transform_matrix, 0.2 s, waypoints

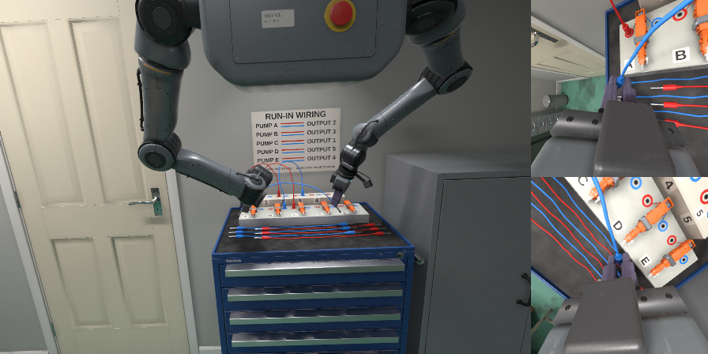R 466 -189 109, 29 23 -93, 86 -49 14, 13. L 454 170 110, 64 35 -69, -17 -81 -56, 13. Base. Camera -547 59 463, 97 2 -23, 1 -100 -5
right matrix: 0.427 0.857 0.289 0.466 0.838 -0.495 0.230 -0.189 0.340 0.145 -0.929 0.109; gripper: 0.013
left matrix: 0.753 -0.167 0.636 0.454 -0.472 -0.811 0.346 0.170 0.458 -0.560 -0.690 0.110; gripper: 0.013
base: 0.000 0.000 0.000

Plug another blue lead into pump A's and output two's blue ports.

right matrix: 0.491 0.729 0.477 0.514 0.596 -0.681 0.427 -0.141 0.635 0.074 -0.769 0.132; gripper: 0.000
left matrix: 0.663 0.136 0.736 0.506 -0.109 -0.955 0.275 0.126 0.740 -0.263 -0.619 0.127; gripper: 0.000
base: 0.000 0.000 0.001
